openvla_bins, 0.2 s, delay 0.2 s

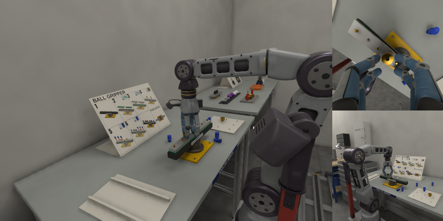R 99 89 714, 8 95 30, -10 -29 95, 31, tips 18 -23 147, 18 24 147, -18 23 147, -18 -23 147. Base. Camera 424, -8 -95 -30

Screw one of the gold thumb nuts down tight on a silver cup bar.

123 127 132 122 44 103 62 128 128 128 128 128 128 128 128 128 128 128 128 128 128 128
